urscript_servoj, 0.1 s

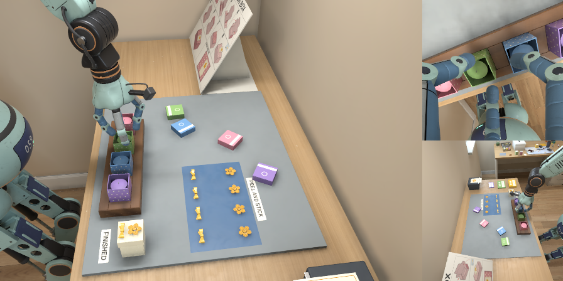R joints 24 14 126 4 29 119, 360 -164 114, 9 -5 -100, -83 -56 -4, 49, tips 0 -33 147, 28 16 147, -28 16 147. Torso joints 291. Base. Camera 429 -859 673, 15 74 -66, 98 -19 1
servoj([0.4119, 0.2373, 2.1929, 0.0780, 0.5061, 2.0775])
rq_move(167)
set_thumb([0.000, -0.033, 0.147])
set_index([0.028, 0.016, 0.147])
set_middle([-0.028, 0.016, 0.147])
set_torso([0.291])
set_base([0.000, 0.000, 0.0000])

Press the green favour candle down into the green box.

servoj([0.3575, 0.2502, 2.1877, 0.0649, 0.5723, 2.1415])
set_index([0.029, 0.017, 0.147])
set_middle([-0.029, 0.016, 0.147])
